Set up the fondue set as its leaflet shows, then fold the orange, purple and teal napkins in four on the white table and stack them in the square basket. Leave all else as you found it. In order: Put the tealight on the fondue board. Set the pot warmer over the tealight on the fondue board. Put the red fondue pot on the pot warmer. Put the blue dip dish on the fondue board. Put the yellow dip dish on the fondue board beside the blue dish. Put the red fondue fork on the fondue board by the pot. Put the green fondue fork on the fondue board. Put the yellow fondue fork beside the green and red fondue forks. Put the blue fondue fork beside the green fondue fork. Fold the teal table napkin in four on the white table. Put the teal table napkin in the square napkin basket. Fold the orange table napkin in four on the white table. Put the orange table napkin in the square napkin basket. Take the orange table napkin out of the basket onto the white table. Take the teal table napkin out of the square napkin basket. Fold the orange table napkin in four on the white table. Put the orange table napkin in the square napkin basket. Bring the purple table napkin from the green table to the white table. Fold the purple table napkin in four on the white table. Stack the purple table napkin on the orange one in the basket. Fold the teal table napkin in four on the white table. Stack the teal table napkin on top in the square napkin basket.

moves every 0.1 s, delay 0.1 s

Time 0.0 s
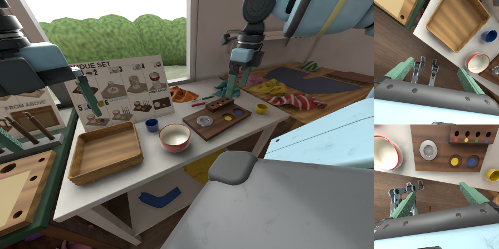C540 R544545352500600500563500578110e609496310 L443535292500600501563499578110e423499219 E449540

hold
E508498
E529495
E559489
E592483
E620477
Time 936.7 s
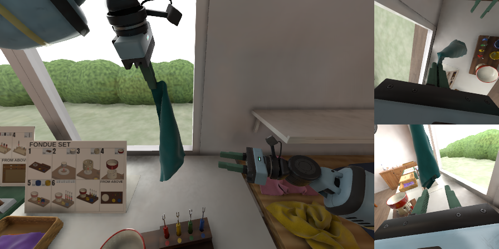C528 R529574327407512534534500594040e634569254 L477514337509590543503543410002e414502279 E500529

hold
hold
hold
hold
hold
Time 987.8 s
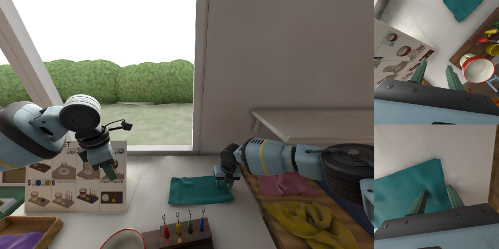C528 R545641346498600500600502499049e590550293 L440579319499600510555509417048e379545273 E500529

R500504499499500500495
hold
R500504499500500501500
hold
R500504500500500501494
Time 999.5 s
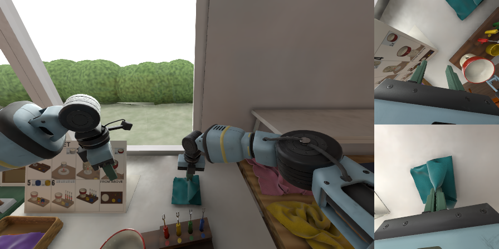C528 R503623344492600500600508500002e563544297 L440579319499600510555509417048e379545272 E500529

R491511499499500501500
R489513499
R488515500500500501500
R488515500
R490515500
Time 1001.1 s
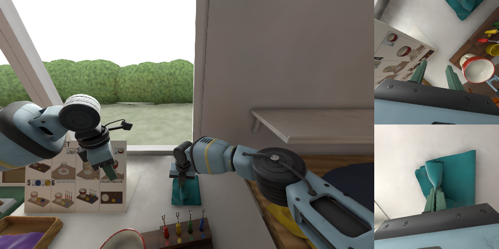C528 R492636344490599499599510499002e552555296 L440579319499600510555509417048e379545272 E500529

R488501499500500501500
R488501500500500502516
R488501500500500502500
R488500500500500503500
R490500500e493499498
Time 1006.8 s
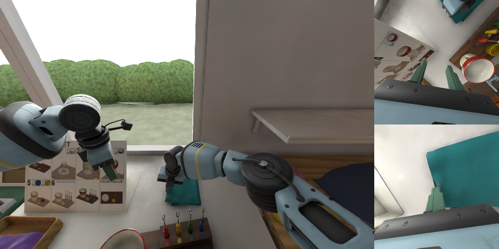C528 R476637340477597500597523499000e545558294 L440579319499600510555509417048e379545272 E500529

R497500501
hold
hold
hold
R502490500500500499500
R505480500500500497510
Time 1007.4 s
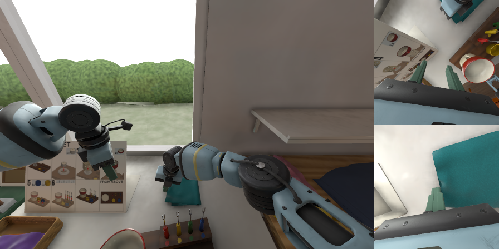C528 R474637340474597500597526499000e545559294 L440579319499600510555509417048e379545272 E500529

R511472500500500496508
R517470499500500495504
R524470499500500495500
R529474498500500495505e524474504
R532477497501497495500e526476503
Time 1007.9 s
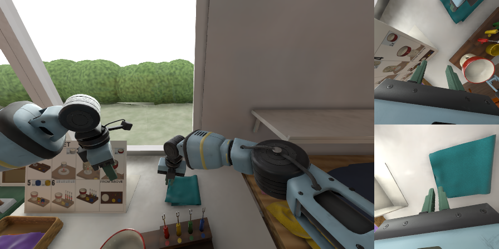C528 R481624340482598500598518500010e552548296 L440579319499600510555509417048e379545272 E500529

R533479496501494495506e527478501
R534481495502493495500e529478499
R535483493502493496500e530479498
R535484492502492496500
R535484492502492496504
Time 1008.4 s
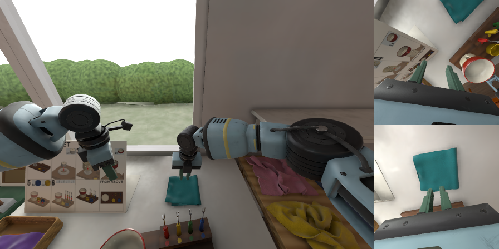C528 R497613338489599502599510508017e567536296 L440579319499600510555509417048e379545272 E500529

R535484492502491496500
R535483492502490496500
R534482491502489497500e530484490
R533482491501489497505e530484488
R533482491501489497500e528486487
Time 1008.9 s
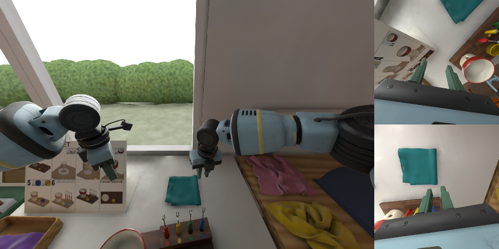C528 R518603333496600506596503527021e585527292 L440579319499600510555509417048e379545272 E500529

R533483491501489497500
R533483490501489498500
R533482489501489498504
R532482489502488497500
R532483488501488497503e527490480
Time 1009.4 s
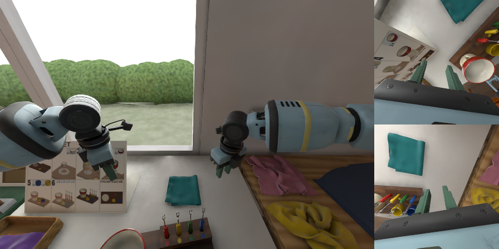C528 R536594328498600508588498547030e601522284 L439579319499600510555509417048e379545272 E500529

R532484486500490498500
R532485485500492499503
R532486484500492499500
R532486483500492499503
R531486482500492499500
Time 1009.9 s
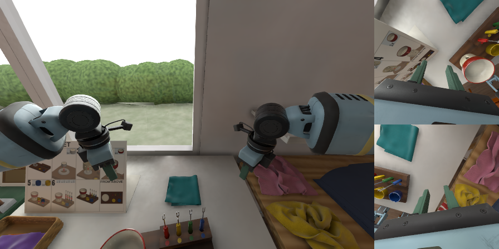C528 R553585321500599510578494562036e617519272 L440579319499600510555509417048e379545272 E500529

R529487482499492499500e523500474
R523491485499494499500
R515494490500496499500
R507497496
R502499499
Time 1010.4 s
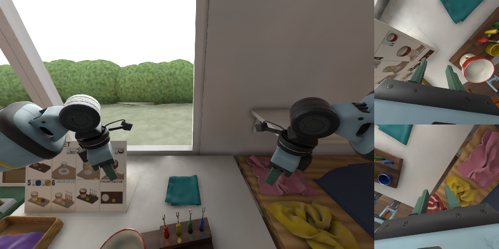C528 R567579313500599510570493571039e628520260 L439579319499600510555509417048e379545272 E500529

hold
hold
L509500504500496499500
L520501508500491499503
L529503511500488499500
L535505513500486499500
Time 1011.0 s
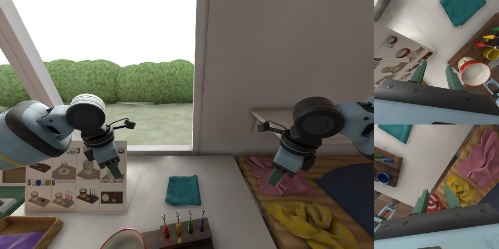C528 R567579312500599510569492572039e629520260 L442579321499600510559508419048e382545275 E500529

L537506513500484498500
L537507513500483498500
L537508513500484499500
L536510513500485499503e531500517
L536513512499486499500
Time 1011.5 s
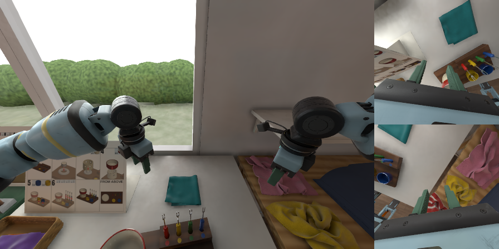C528 R567579312500599510569492572039e629520260 L461582327499600508579506439051e398547287 E500529

L535515511499486499500
L534518511499486498500
L533519511500486498500
L533521510500486499500
L533522510499486499500
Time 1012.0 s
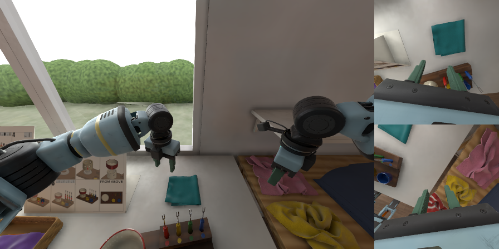C528 R567579312500599510569492572039e629520259 L481591334499600506593503465054e416550294 E500529

L531523509499487499500
L529525508500489500500
R500500500 L528526508500491500500e531508502
L526528508500492500500
L525530507500491500500
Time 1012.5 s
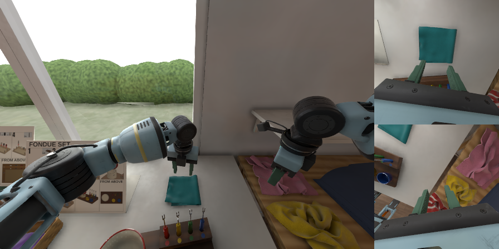C528 R567579312500599510569492572039e629520259 L498604339498600504599502487054e434555296 E500529

L522533505500491500500
L519534505500493501500
L515533504500495501500
L511527503
L506519502501499500500
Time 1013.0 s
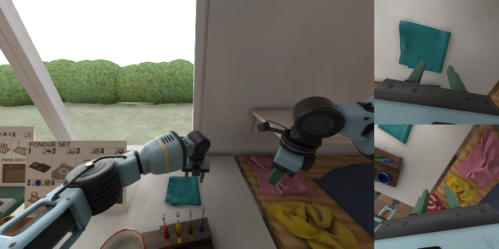C528 R567579312500599510569492572039e629520259 L509622342497600502600503501054e449563295 E500529

L502509501
hold
hold
hold
L502504501500500500510
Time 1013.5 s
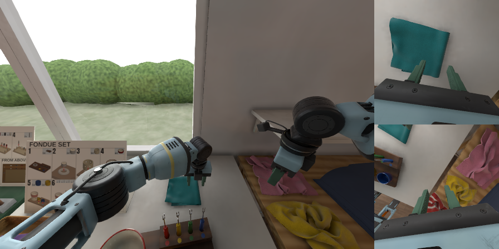C528 R567579312500599510569492572039e629520260 L510627343497600503600503502054e452566294 E500529

L503509501500500500526
L504514501
L504516501500500500509
L503518500
L501517500
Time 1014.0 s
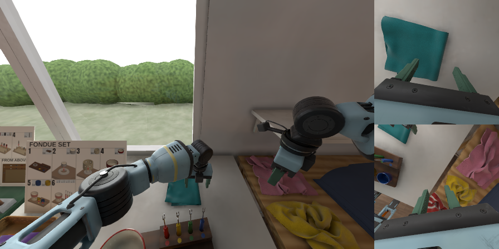C528 R567579312500599510569492572039e629520259 L512632343497600503600503502085e455568293 E500529

L501514500
L500509500
L500504500
hold
hold
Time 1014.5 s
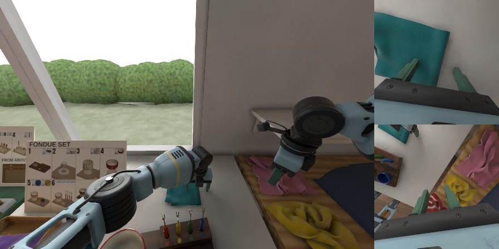C528 R567579312500599510569493572039e629520260 L512638343496600503600504502085e457571291 E500529

hold
L502500500500500500493
L503500500500500500486
L504500500
L504500500
L503500500
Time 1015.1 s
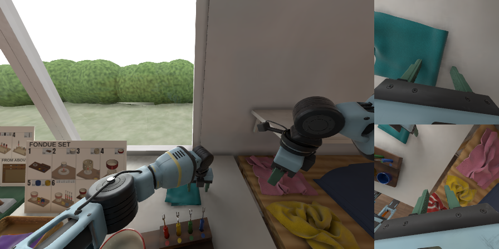C528 R567579312500599510569492572039e629520260 L513638343496600503600504502071e459571291 E500529

hold
hold
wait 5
L500500500500500498500
L500501500500500497500e492499503
L500501500500500497500e494498502
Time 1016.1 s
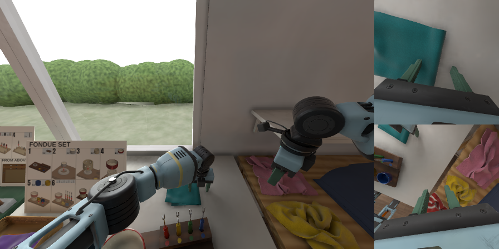C528 R567579312500599510569493572039e629520260 L514638343498600503600502502071e459571291 E500529

L501500500500500499493e498499500
L502500500
L503501500500500500488
L504500500
L504500500
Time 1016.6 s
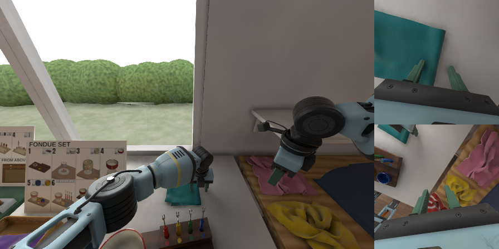C528 R567579312500599510569493572039e629520259 L515639343500600503600500502057e458571291 E500529

hold
hold
hold
L500500500
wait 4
L497499500500500500513
L494498500500500500524
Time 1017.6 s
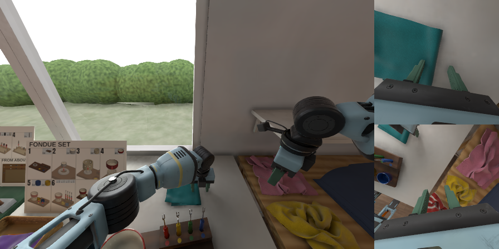C528 R567579312500599510569493572039e629520259 L516639343500600503600500502057e459571291 E500529

L493498500
L494500500500500499500
L496503500
L499504500500500498500
L500503500
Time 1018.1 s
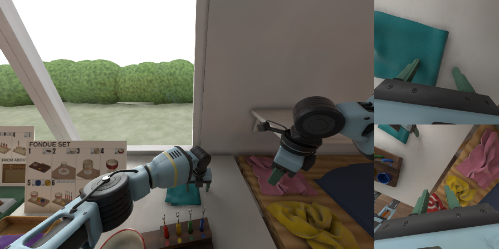C528 R567579312500599510569493572039e629520259 L513639343501600503600499502081e455571292 E500529

L500501500500500500493
L502501500
L503501500499500500491
L504501500
L505501500
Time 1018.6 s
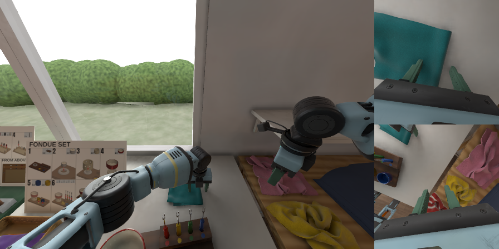C528 R567579312500599510569493572039e629520259 L513639343501600503600499502067e456571291 E500529

hold
hold
hold
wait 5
L499501500501500501494
L497502500501500503487
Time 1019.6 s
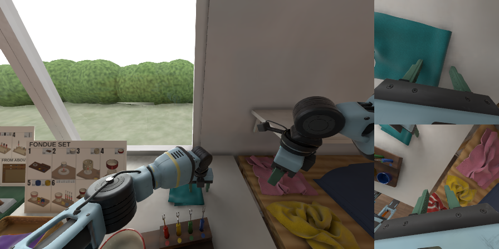C528 R567579312500599510569492572039e629520260 L515639343501600503600499502067e457571291 E500529

L496502500500500504500
L496502500500500503494
L496502501500500502500
L496502501500500502495
L495502501
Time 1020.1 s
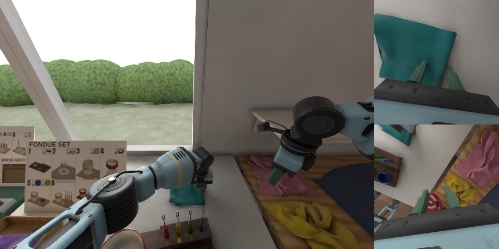C528 R567579312500599510569492572039e629520260 L513639343496600503600504502043e459571291 E500529

L494502500500500501494
L494503500
L495502500500500500495
L495502500
L496503501500500501495
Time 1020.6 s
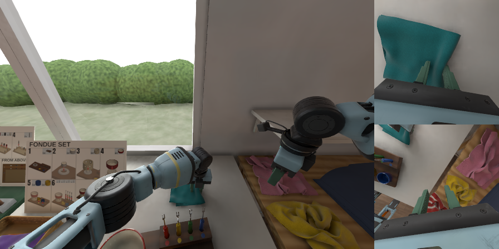C528 R567579312500599510569493572039e629520260 L511639343495600503600505502033e457571291 E500529

L496503501
L496503500500500500495
L495503500
L496503500500500500495
L496503500
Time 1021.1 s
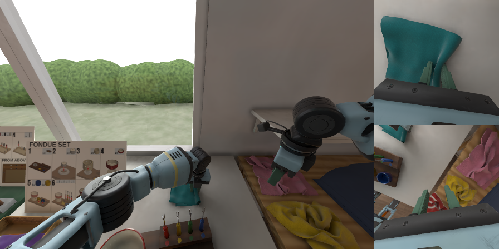C528 R567579312500599510569492572039e629520260 L509639343495600503600505502018e455571292 E500529

L497503500500500500495
L496503501
L495503501500500500493
L495503500500500500493
L496503500500500500494
